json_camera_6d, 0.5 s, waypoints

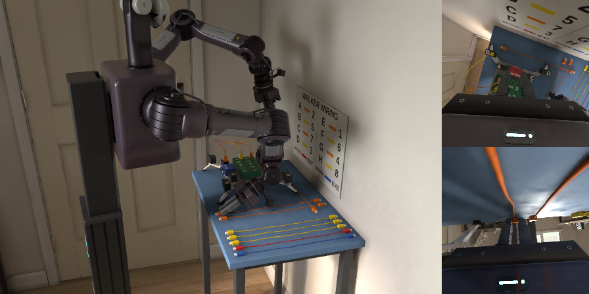R 10 221 1480, -80 59 3, 24 36 -90, 12. L 195 -121 1641, 25 84 48, 47 33 -82, 19. Base. Camera 789, -2 -92 -38
{"right": {"position": [0.010, 0.221, 1.480], "rotation": [0.546, 0.717, 0.433, 0.237, 0.363, -0.901], "gripper": 0.012}, "left": {"position": [0.195, -0.121, 1.641], "rotation": [0.847, -0.434, 0.307, 0.467, 0.332, -0.820], "gripper": 0.019}, "base": [0.000, 0.000, 0.000]}

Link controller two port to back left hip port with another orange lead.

{"right": {"position": [0.012, 0.201, 1.470], "rotation": [0.554, 0.706, 0.442, 0.246, 0.369, -0.896], "gripper": 0.000}, "left": {"position": [0.195, -0.121, 1.641], "rotation": [0.847, -0.434, 0.307, 0.467, 0.332, -0.820], "gripper": 0.019}, "base": [0.000, 0.000, 0.000]}
